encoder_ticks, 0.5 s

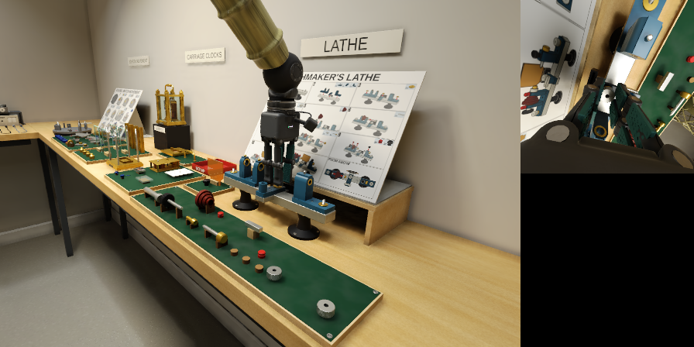R joints 130 -18 -8 86 -156 47 82, 846 -108 101, 1 0 -100, -100 1 -1, 20. Torso joints 689. Base. Camera 312 -523 305, 72 63 -29, 67 -74 3
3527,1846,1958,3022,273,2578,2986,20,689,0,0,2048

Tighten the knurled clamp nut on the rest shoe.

3528,1848,1955,3027,275,2575,3022,35,688,0,0,2048
